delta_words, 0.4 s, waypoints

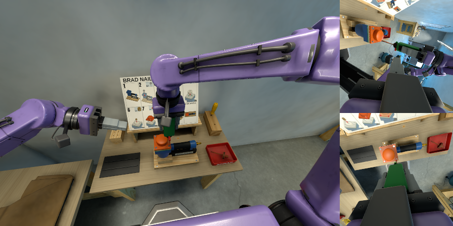R -5 341 261, 0 100 1, 99 0 13, 46. L -165 320 243, 90 42 12, 42 -91 6, 0. Base. Camera 1470, 0 72 69, 100 0 0

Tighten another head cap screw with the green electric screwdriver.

R right 1 down 5 tipaway 0 close 10 L down 1 B500500500
